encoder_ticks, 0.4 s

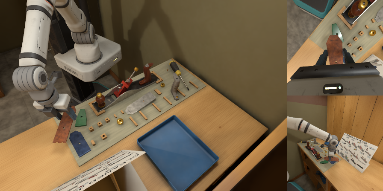R joints 53 29 87 8 69 3, 419 -425 913, 5 16 -99, 86 50 12, 49. Torso joints 367. Camera 894 -594 1510, -38 54 -75, 81 58 1
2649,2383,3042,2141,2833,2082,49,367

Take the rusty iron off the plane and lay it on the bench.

2694,2460,3014,2058,2723,1958,43,367
